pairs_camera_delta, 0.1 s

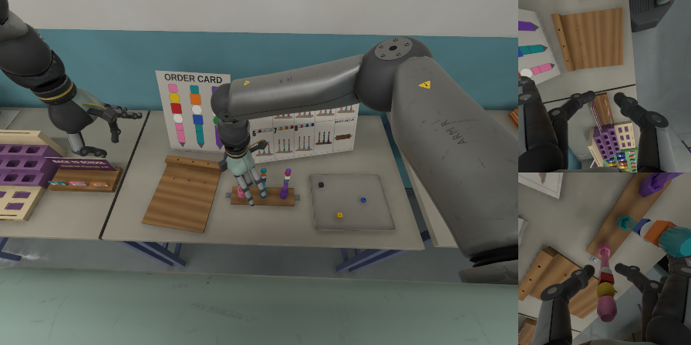R -60 19 725, 0 53 85, 60 68 -42, 30, tips 0 -24 145, 23 91 138, 0 23 146, -23 92 138. L -361 -67 538, 1 52 86, -33 81 -49, 27, tips 0 23 144, 23 -100 131, 0 -22 146, -23 -102 129. Base. Head 2 59. Camera 761, 0 -52 -86

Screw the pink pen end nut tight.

R: position x=+0 y=+0 z=+0 grip=+1 thumb thumb_x=+0 thumb_y=+0 thumb_z=+0 index index_x=+0 index_y=+11 index_z=-8 middle middle_x=+0 middle_y=+0 middle_z=+0 ring ring_x=+0 ring_y=+10 ring_z=-8 | L: position x=+0 y=+0 z=+0 grip=+1 thumb thumb_x=+0 thumb_y=+0 thumb_z=+0 index index_x=+0 index_y=-2 index_z=-2 ring ring_x=+0 ring_y=+0 ring_z=+0 | base forward=+0 left=+0 turn_left=+0.0
